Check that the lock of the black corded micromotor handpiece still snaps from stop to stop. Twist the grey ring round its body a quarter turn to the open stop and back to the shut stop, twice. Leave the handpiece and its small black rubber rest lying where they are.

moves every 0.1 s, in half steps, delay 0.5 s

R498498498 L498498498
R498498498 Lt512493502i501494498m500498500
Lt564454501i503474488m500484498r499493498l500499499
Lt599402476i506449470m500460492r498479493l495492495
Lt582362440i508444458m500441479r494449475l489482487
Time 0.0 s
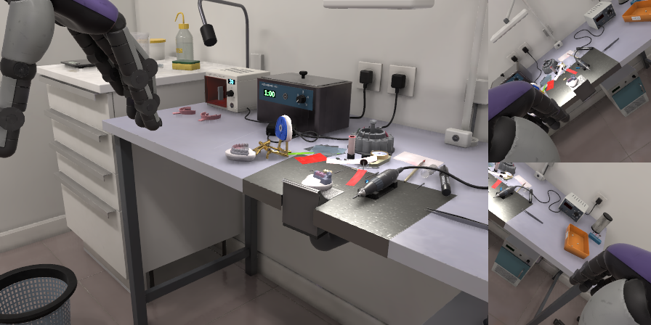C519 R552539304500600500577500564168t526482716i537682718m507683719r478684713l451681680e578528193 L450536404500600500423500436168t526518716i537318718m507317719r478316713l451319680e344549405

Lt511357420i506463469m501440465r493451471l482469474
Lt466401440m501469478r494462471l485473474
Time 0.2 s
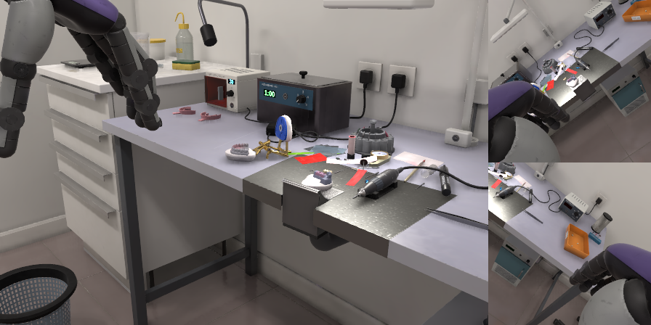C519 R552539304500600500577500564168t526482716i537682718m507683719r478684713l451681680e578528193 L450536404500600500424500436168t527518716i537317718m507317719r478316713l451319680e344549405

L498498498t466457475i502492491m501483485r497484486l491484484
Lt484491497i499496496m500496496
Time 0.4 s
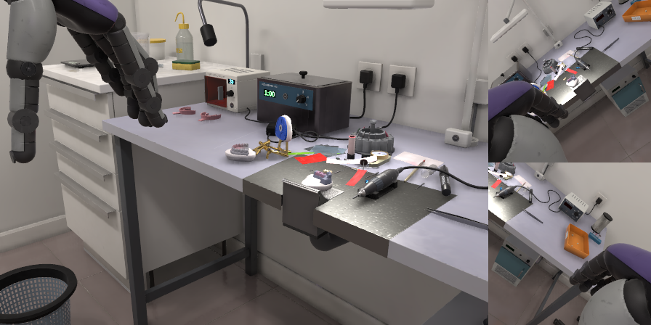C519 R552539304500600500577500564168t526482716i537682718m507683719r478684713l451681680e578528193 L450536404500600500424500436160t575489719i539301712m507305718r477311711l451321681e344549405

Lt498514512i488534526m498535523r501520516l498500499
Lt490538521i483596546m499630531r505597536l504542525
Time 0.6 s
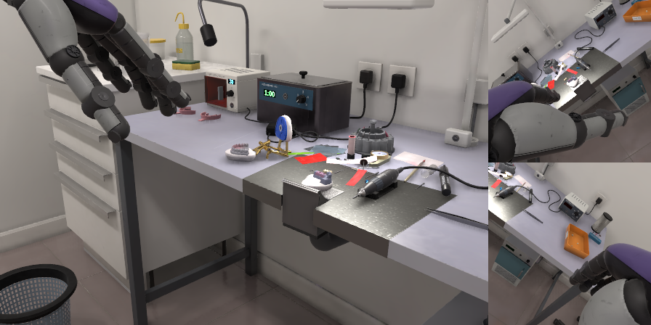C519 R552539304500600500577500564168t526482716i537682718m507683719r478684713l451681680e578528193 L451536404500600500424500435103t639391674i544263685m507260703r473274695l443309674e344549405

Lt474561519i488639534m502673469r510661492l519613516
Lt452573500i497613508m505628418r511641421l527631461
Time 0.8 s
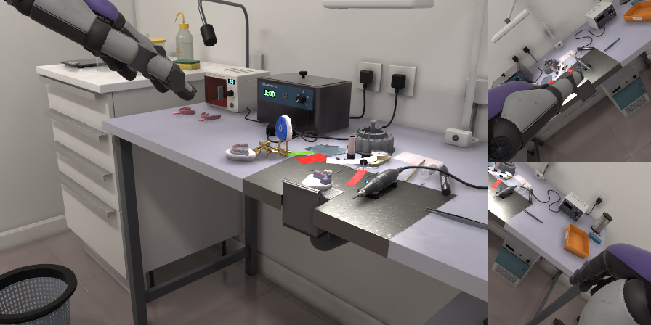C519 R552539304500600500577500564168t526482716i537682718m507683719r478684713l451681680e578528193 L450536405500600500424500435049t608324633i545259681m508240686r470252677l434292658e344549405

Lt454559489i503559493m503547426r509567412l519583424
Lt467536488i501517496r502511453l513523442
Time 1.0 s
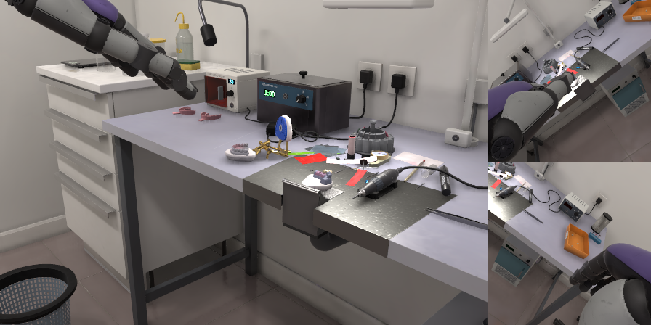C519 R552539304500600500577500564168t526482716i537682718m507683719r478684713l451681680e578528193 L450536404500600500424500435048t601322633i544258680m508238685r469251676l432289654e344549405

Lt483514494i500502499m500501492r500500487
Lt489504494l501500494
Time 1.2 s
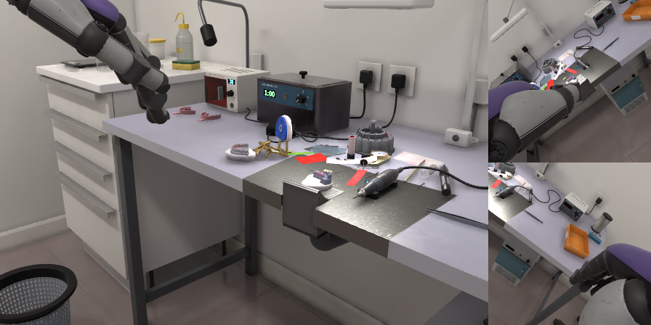C519 R552539304500600500577500564168t526482716i537682718m507683719r478684713l451681680e578528193 L450537404499600499424499436000t587360654i528356725m507377706r473363707l441349683e345549405

L513500504502500498500t497502497i500503499e500498500
L536500513503500494500i499497501e488480504
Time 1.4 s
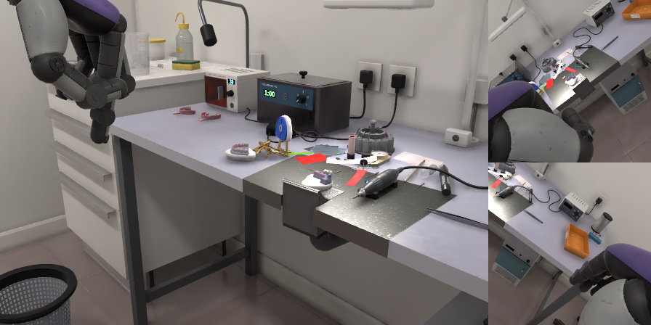C519 R552539304500600500577500564168t526482716i537682718m507683719r478684713l451681680e578528193 L450537404499600500424499436000t561397651i529406721m510422646r482428642l453427644e345549405

L562502524507502491500i500500501e485466506
L579504532508502487500t500500499e493470505
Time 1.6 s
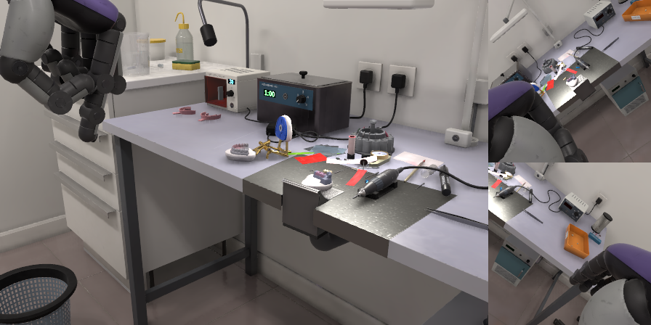C519 R552539304500600500577500564168t526482716i537682718m507683719r478684713l451681680e578528193 L450536404499600500424500436000t542421646i530413719m510424632r482430619l461433608e345549405

L587504537510502483500e512496500
L587506537512502480500e528522496
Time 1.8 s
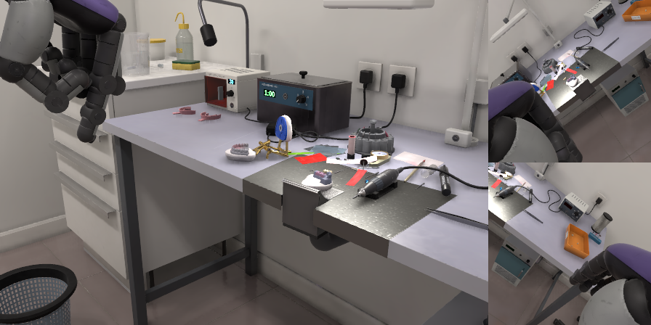C519 R552539304500600500577500564168t526482716i537682718m507683719r478684713l451681680e578528193 L451537405500600500423500436000t538422643i530416718m510424630r482430616l461433605e344549405

L587510537511500478500e534534496
L589514537513500478500
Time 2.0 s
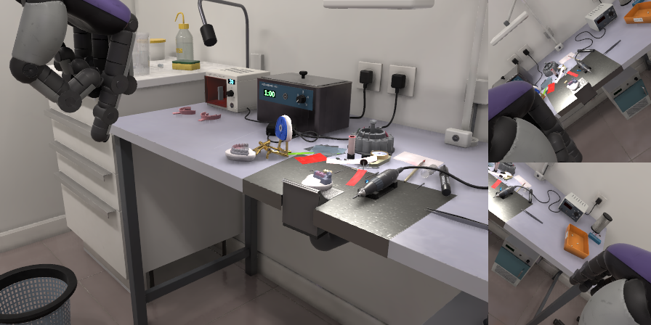C519 R552539304500600500577500564168t526482716i537682718m507683719r478684713l451681680e578528193 L456537407501600502423502436000t537423641i530415718m510424630r482430616l461432604e343546406

L589514537513500478500
L589512537514500480500e549552488
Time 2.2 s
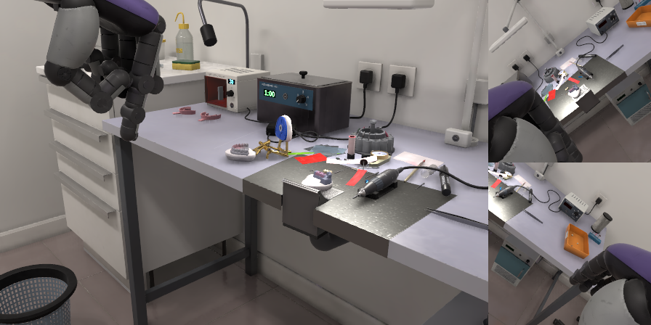C519 R552539304500600500577500564168t526482716i537682718m507683719r478684713l451681680e578528193 L466538411503600505423505437000t537423640i530418717m510424630r482430616l461432604e342541407

L587512537514502480500
L589516537514502480500
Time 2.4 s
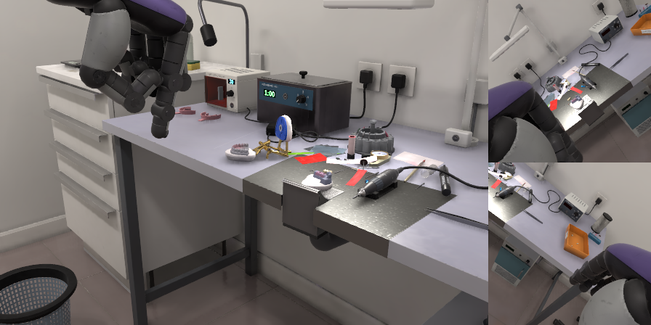C519 R552539304500600500577500564168t526482716i537682718m507683719r478684713l451681680e578528193 L476539416508599507423511438000t537423640i531418717m510424630r482430616l461432604e346541407

L589520537516500480500
L589520535516500480500
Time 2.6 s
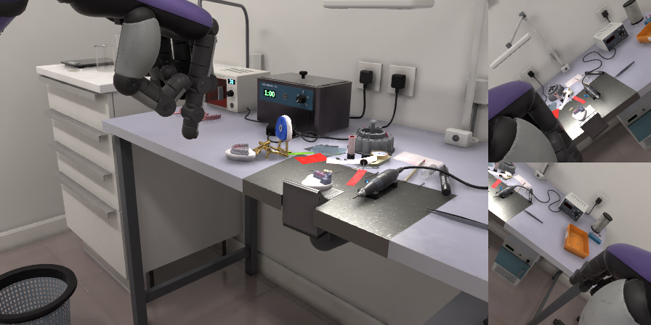C519 R552539304500600500577500564168t526482716i537682718m507683719r478684713l451681680e578528193 L487541421513599511423517438000t537423640i531418717m510424630r482430616l461432604e351543406

L587522535514500480500
L587522537513500478500
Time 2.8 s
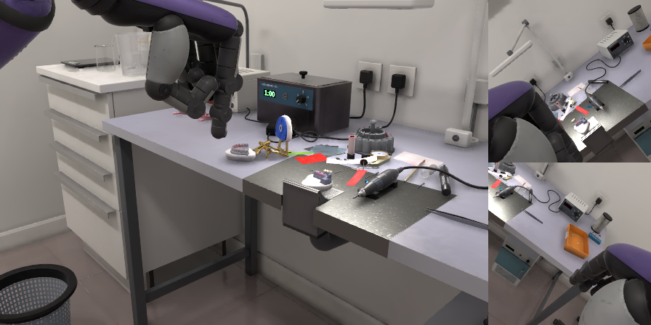C519 R552539304500600500577500564168t526482716i537682718m507683719r478684713l451681680e578528193 L497542425518597514423522440000t537423640i531418717m510424630r482430616l461432604e357546405

L587526537515500478500e540544481
L585528535516500480500
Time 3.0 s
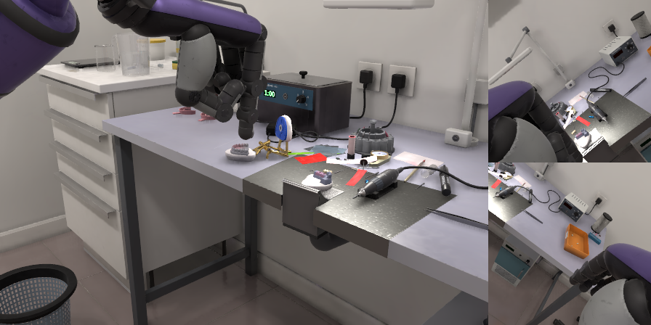C519 R552539304500600500577500564168t526482716i537682718m507683719r478684713l451681680e578528193 L507544430522596517424528441000t537423640i531418717m510424630r482430616l461432604e362549404

L585530533516500480500
L585532533515500478500
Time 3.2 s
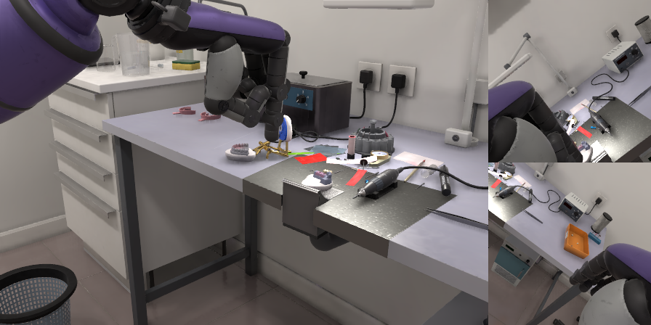C519 R552539304500600500577500564168t526482716i537682718m507683719r478684713l451681680e578528193 L520547435528594521425535443000t537423640i531418717m510424630r482430616l461432604e370554402

L579536534513500478500
L573538531514500480500e545544470
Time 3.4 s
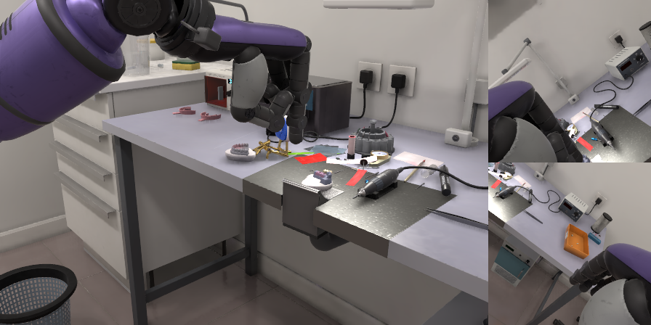C519 R552539304500600500577500564168t526482716i537682718m507683719r478684713l451681680e578528193 L528549439532592523427539445000t537423640i531418717m510424630r482430616l461432604e372555401

L560532525514498482500e539538473
L544524516512498484500
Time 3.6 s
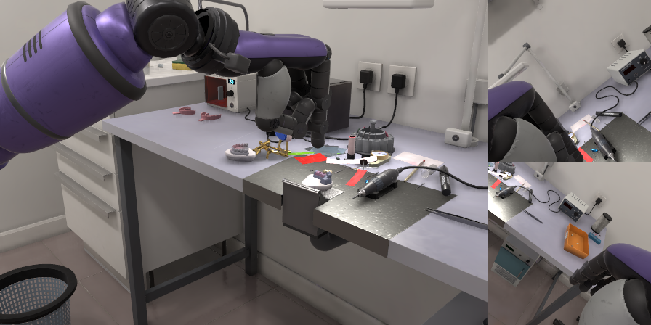C519 R552539304500600500577500564168t526482716i537682718m507683719r478684713l451681680e578528193 L538553443536590526428544447000t537423640i531418717m510424630r482430616l461432604e377557400

L525512509
L508504503505500491500
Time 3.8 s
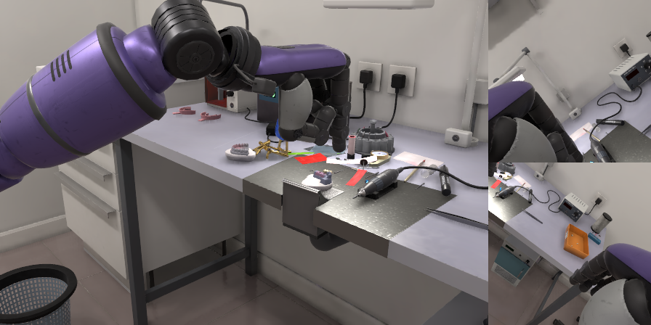C519 R552539304500600500577500564168t526482716i537682718m507683719r478684713l451681680e578528193 L548556448540587529430550449000t537423640i531418717m510424630r482430616l461432604e382560397

hold
hold
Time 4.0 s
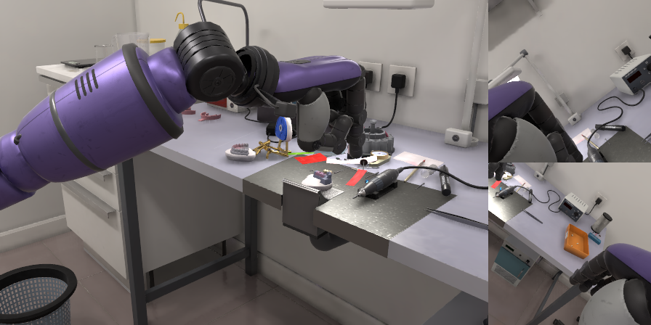C519 R552539304500600500577500564168t526482716i537682718m507683719r478684713l451681680e578528193 L556561452544584532432554451000t537423640i531418717m510424630r482430616l461432604e387563395

L502500498
L510512497
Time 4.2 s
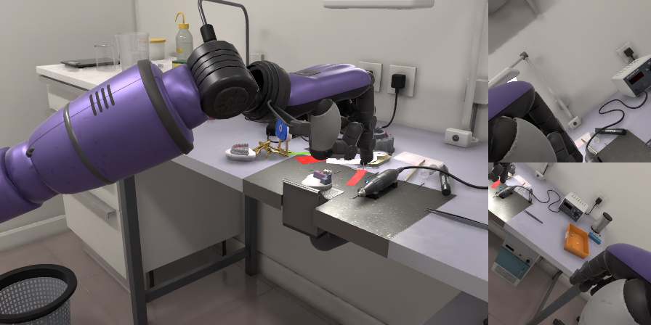C519 R552539304500600500577500564168t526482716i537682718m507683719r478684713l451681680e578528193 L561563454546582534434558452000t537423640i531418717m510424630r482430616l461432604e389565394

L518522496500498498500
L516530498
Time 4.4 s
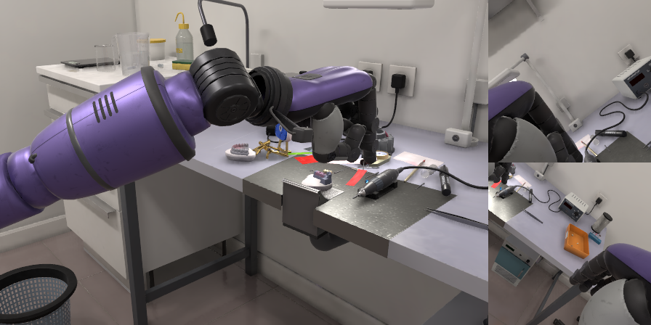C519 R552539304500600500577500564168t526482716i537682718m507683719r478684713l451681680e578528193 L562563454548580535435560453000t537423640i531418717m510424630r482430616l461432604e389567393

L510532499
L504534498
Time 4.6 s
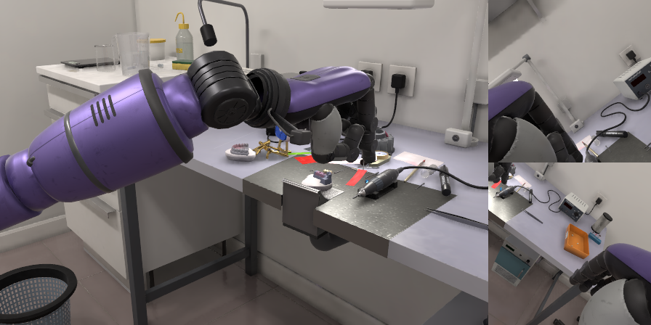C519 R552539304500600500577500564168t526482716i537682718m507683719r478684713l451681680e578528193 L562564454549580535435560453000t537423640i531418717m510424630r482430616l461432604e389567393

L499534496
L498528500
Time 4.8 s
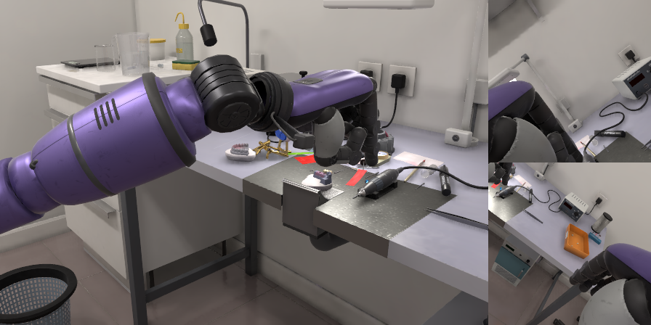C519 R552539304500600500577500564168t526482716i537682718m507683719r478684713l451681680e578528193 L563566454549580535435560453000t537423640i531418717m510424630r482430616l461432604e390568392

L494528503
L493530507
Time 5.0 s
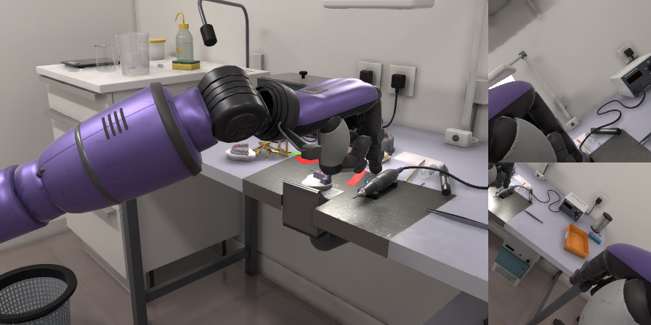C519 R552539304500600500577500564168t526482716i537682718m507683719r478684713l451681680e578528193 L565570454549580535436560452000t537423640i531418717m510424630r482430616l461432604e392570391

L489528511
L488528516
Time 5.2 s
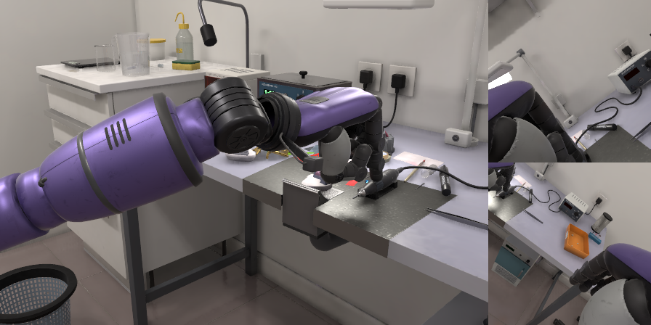C519 R552539304500600500577500564168t526482716i537682718m507683719r478684713l451681680e578528193 L566573453549580535436560452000t537423640i530418717m510424630r482430616l461432604e392572390

L486528520
L485526522501498504500
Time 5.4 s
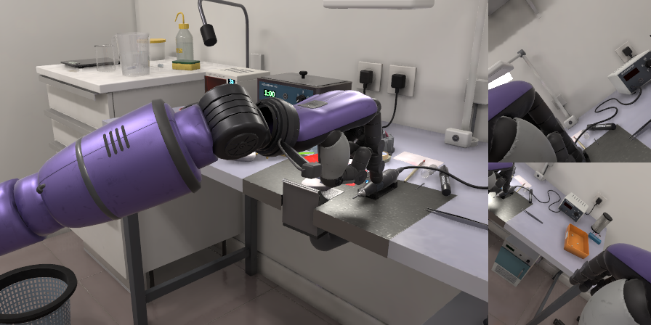C519 R552539303500600500577500564168t526482716i537682718m507683719r478684713l451681680e578528193 L565574453550579536437562453000t537423640i530416718m510424630r482430616l461432604e391574389

L485526522
L488522518i500502499
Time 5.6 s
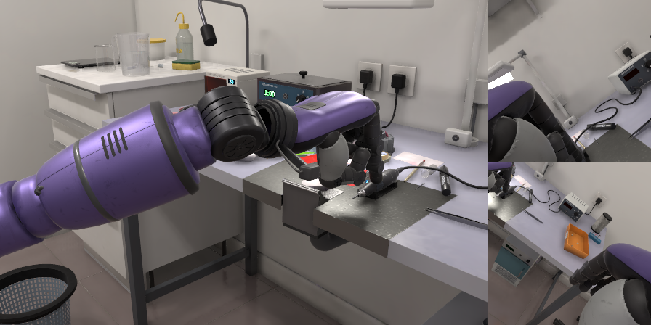C519 R552539303500600500577500564168t526482716i537682718m507683719r478684713l451681680e578528193 L565574453551578536437562453000t537423640i530415718m510424630r482430616l461432604e391574389

L493514511e512490500
L493496507
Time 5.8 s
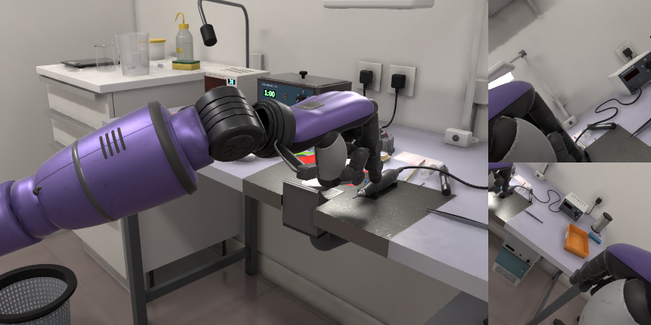C519 R552539303500600500577500564168t526482716i537682718m507683719r478684713l451681680e578528193 L564574454551578536437562453000t537423640i530415718m510424630r482430616l461432604e390574389

L492482503i499499500
L505470489
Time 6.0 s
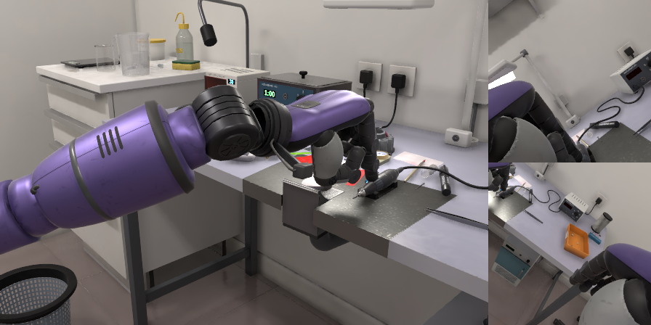C519 R552539303500600500577500564168t526482716i537682718m507683719r478684713l451681680e578528193 L563574456551578536437562453000t537423640i530415718m510424630r482430616l461432604e389574390

L519466477i499497501
L518478480
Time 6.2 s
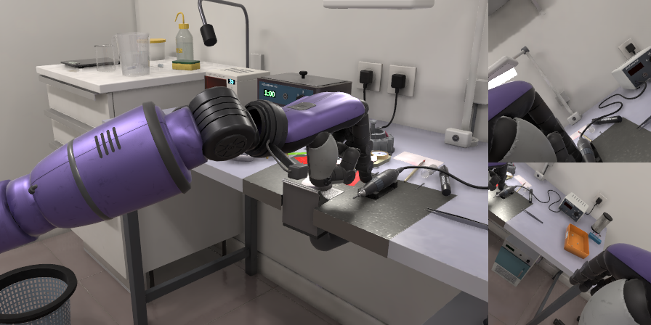C519 R552539304500600500577500564168t526482716i537682718m507683719r478684713l451681680e578528193 L561575458550579536437562453000t537423640i530417717m510424630r482430616l461432604e387574391

hold
hold
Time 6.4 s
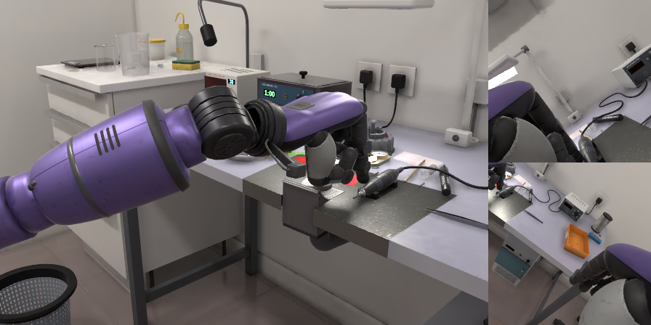C519 R552539304500600500577500564168t526482716i537682718m507683719r478684713l451681680e578528193 L561575458550579536437561453000t536423640i531419717m510424630r482430616l461432604e387573391

hold
hold
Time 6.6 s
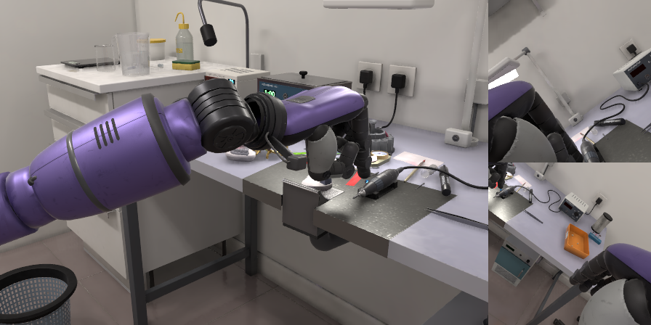C519 R552539304500600500577500564168t526482716i537682718m507683719r478684713l451681680e578528193 L562571457550579536437561453000t536423641i531419717m510424630r482430616l461432604e387572392

hold
L496496499
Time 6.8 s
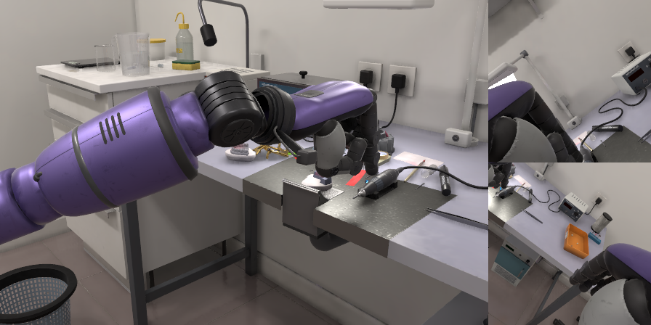C519 R552539303500600500577500564168t526482716i537682718m507683719r478684713l451681680e578528193 L564570455549579536436561453000t537423640i530419717m510424630r482430616l461432604e390571391

hold
hold
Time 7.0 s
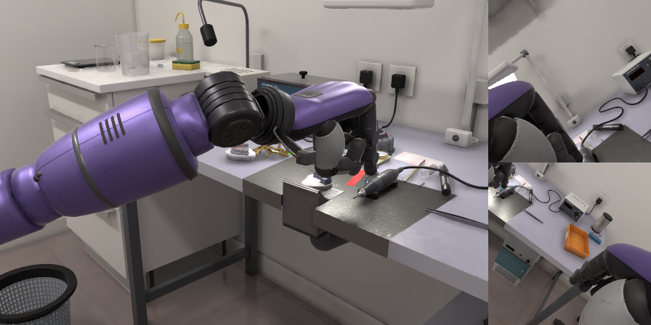C519 R552539304500600500577500564168t526482716i537682718m507683719r478684713l451681680e578528193 L563570456549579536436561453000t537423640i530418717m510424630r482430616l461432604e390571391

hold
L500518498
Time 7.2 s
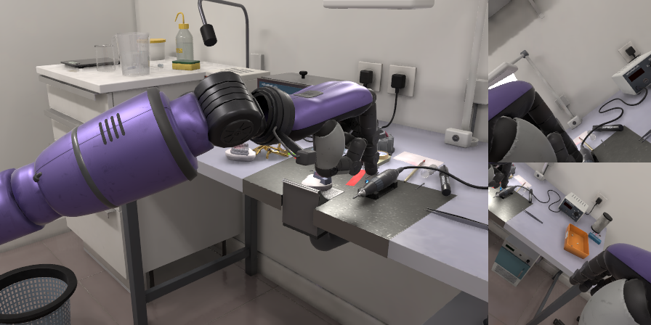C519 R552539304500600500577500564168t526482716i537682718m507683719r478684713l451681680e578528193 L563570456549579536436561453000t537423640i530418717m510424630r482430616l461432604e390571391

L499536496
L501538496
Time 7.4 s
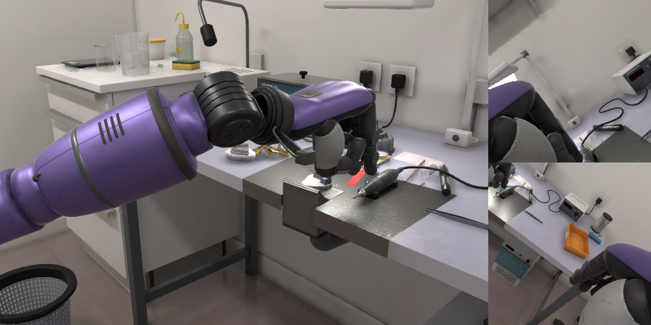C519 R552539304500600500577500564168t526482716i537682718m507683719r478684713l451681680e578528193 L563570456549579536436561453000t537423640i530418717m510424630r482430616l461432604e390571391

L501524496
L507526493i500498501
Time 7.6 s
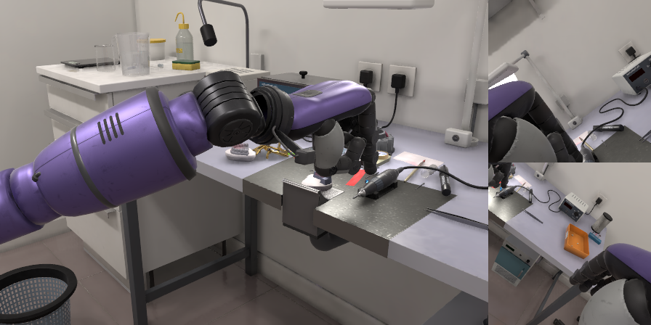C519 R552539304500600500577500564168t526482716i537682718m507683719r478684713l451681680e578528193 L563570456549579536436561453000t537423640i530418717m510424630r482430616l461432604e390571391

L511528491
L515526488
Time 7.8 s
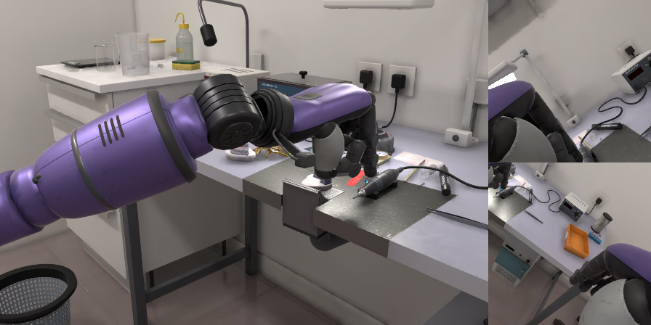C519 R552539303500600500577500564168t526482716i537682718m507683719r478684713l451681680e578528193 L563572455549579536436561453000t537423640i530418717m510424630r482430616l461432604e390571391

L517526488
L515526490i500502499
